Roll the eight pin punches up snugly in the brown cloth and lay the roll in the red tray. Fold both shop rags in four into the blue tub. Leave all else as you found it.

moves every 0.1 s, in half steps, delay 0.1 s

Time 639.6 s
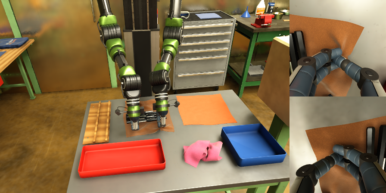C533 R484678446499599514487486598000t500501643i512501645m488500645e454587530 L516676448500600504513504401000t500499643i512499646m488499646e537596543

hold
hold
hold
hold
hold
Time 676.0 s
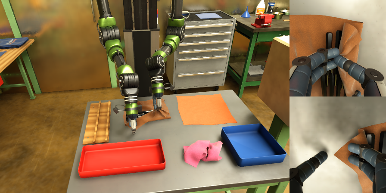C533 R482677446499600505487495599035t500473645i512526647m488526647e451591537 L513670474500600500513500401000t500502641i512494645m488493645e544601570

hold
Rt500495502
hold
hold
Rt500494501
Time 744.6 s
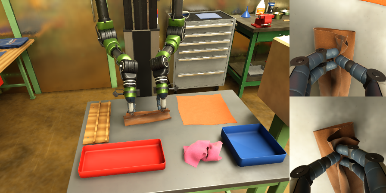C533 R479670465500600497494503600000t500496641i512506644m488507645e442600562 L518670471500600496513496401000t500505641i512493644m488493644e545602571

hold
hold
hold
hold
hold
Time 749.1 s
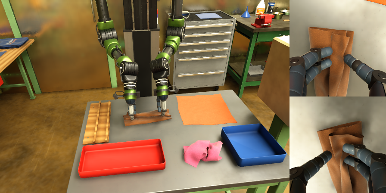C533 R480671463500600497494503600020t500481645i512518646m488518647e443600560 L518671469500600496513496401020t500519646i512482647m488482646e544601569

R500486502494500499500t500497500i500503501m500503500 L500486502494500501500t500503500i500497500m500497500
R500478504492500499500 L500478504492500499500m500497500
R498472504492500499500t500497500i500504500m500503500 L500472504492500499500t500503500i500496500m500496500
R498470504492500499500i500503500 L501470506492500499500i500497500
R498472504492500499500t500497500i500504500m500504500 L499474506492500499500t500503500i500496500m500496500
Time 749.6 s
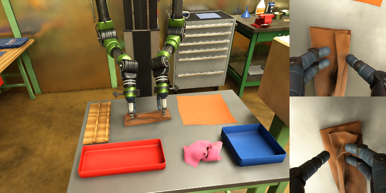C533 R480668463501600493494507600027t500477646i512522647m488522647e443600562 L518668469501600492513492401028t500523646i512478647m488478647e545602571

R499480508490500499500t500496500i500504500m500504500 L499480508490500499500t500503500i500497500
R497486514488500499500 L499484512488500499500t500504500i500497500m500497500
R496490522486500499500t500496500i500504500m500504500 L502490520486500497500t500504500i500496500m500496500
R493492531484500497500t500497500m500504500 L502492528484500497500
R491494537484500497500t500495500i500505500m500505500 L503494532484500497500t500505500i500495500m500495500
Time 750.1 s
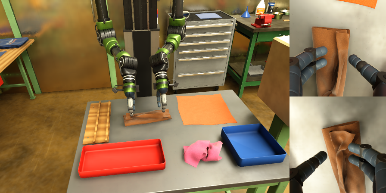C533 R479665465502599485494515599038t500472646i512527647m488527647e440601567 L518665471502599485513485402038t500528646i512473647m488473647e547602576

R491496537484500497500 L501496532484500497500t500503500
R493496531484500497500t500495500i500505500m500505500 L500496528484500497500t500505500i500495500m500495500
R494498523484500497500i500504500 L502498520486500497500i500496500m500496500
R497498514 L501498514490502499500
hold
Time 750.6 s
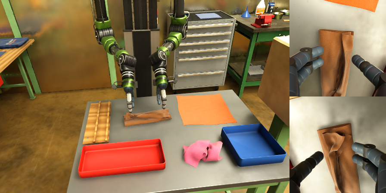C533 R478664470503597474495526596050t500466646i512533647m488533647e436602577 L519664476504597474513474404050t500534646i512467647m488467647e550601584

Rt500499500
L500498502498500500500
hold
hold
hold
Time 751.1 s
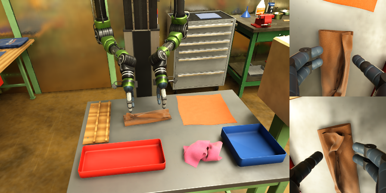C533 R478664471504596473495527596051t500465646i512534647m488533647e435602578 L519664476503596472512472405051t500535646i512466647m488466647e551601585

R496502504498500500500t500499500i500502500m500502500 L502500500498500500500t500502500i500498500m500498500
R493508507494500501500t500497500i500503500m500503500 L506502497496500500500t500503500i500497500m500497500
R489516507492500501500 L512506495492500499500
R485520509492500499500t500497500i500503500m500503500 L515508493492500499500t500503500i500497500m500497500
R487522507492500499500 L517510488492500499500
R489524507492500499500 L515510487492500499500
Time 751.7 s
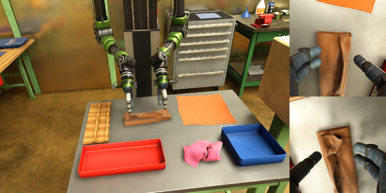C533 R476666471504595470495531595057t500462646i512537647m488536647e434602580 L520665475504595470512469406057t500537646i512464647m488464647e551601586

R492524505 L511510487
R496522500 L507510487
R498520498 L505510488
R499518494 L503510488
R499516492 L503510488
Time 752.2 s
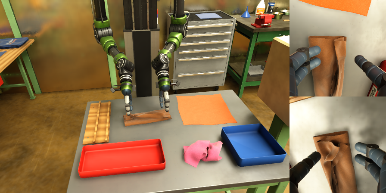C533 R475670471504594466495534594059t500461646i512538647m488537647e433601581 L523667472504594466512466407059t500539646i512462647m488462647e550601585

R499510492 L501510488
R501504492 L501508488
R501498492 L501506488
R501494492 L503502488
R501492490 L503502490
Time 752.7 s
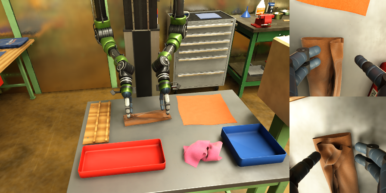C533 R475673470504594466495534594059t500461646i512538647m488537647e434602579 L523669469504594466512466407059t500539646i512462647m488462647e549601582

R501488490 L503502490
R501488490 L501502490
R501486490 L501500490
R501486490 L501498490
R501486488 L501496490
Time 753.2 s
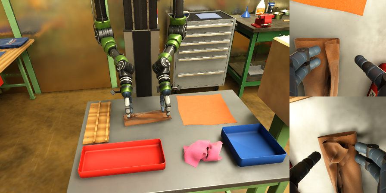C533 R475671467504594466495534594059t500461646i512538647m488537647e435602578 L523669467504594466512466407059t500539646i512462647m488462647e548601580

R503488486 L501494490
R503490484 L501492490
R503492484 L501492490
R501494486 L501492492
R501494490 L501492494
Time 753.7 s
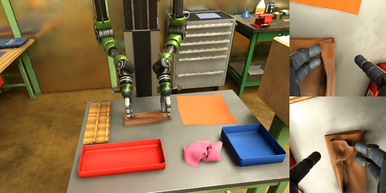C533 R475669464504594466495534594059t500461646i512538647m488537647e436602575 L524669464504594466512466407059t500539646i512462647m488462647e548601579

R501496494
hold
R500498500
L500498500
hold
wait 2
